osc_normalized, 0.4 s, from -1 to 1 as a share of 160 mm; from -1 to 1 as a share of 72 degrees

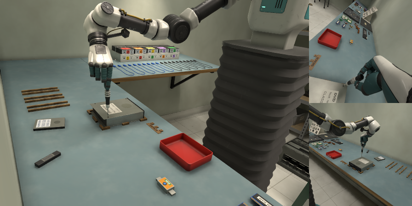R 585 -283 963, -2 6 -100, 41 91 5, 4, tips 15 33 124, 16 60 125, 7 44 67, -9 40 59, -20 38 54. Base. Camera 978 338 1226, -66 -64 -40, -72 68 9

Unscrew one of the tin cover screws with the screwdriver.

[-0.017, -0.007, 0.030, 0.001, 0.004, -0.375, 1.00, 0.000, 0.000, 0.000, 0.000, 0.000, 0.000, 0.000, 0.000, 0.000, 0.000, 0.000, 0.000, 0.000, 0.000, 0.000, 0.000, 0.000, 0.000]
